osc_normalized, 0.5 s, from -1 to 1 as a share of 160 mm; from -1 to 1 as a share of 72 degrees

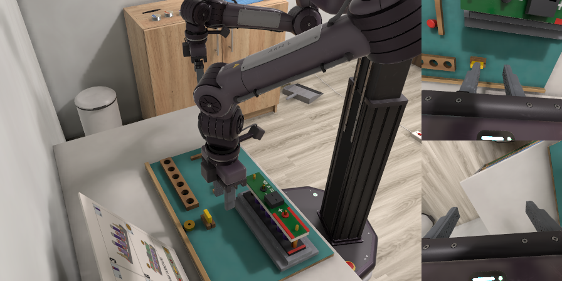R 424 -134 160, 0 0 -100, 0 100 0, 110. L 414 362 116, -1 0 -100, -37 93 0, 37. Base. Camera 487 922 717, -7 -79 -61, -99 11 -3

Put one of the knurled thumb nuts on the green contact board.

[-0.001, -0.001, 0.000, 0.000, 0.000, 0.000, -1.00, 0.478, -0.060, -0.301, -0.005, 0.002, 0.029, 0.33, 0.000, 0.000, 0.000]
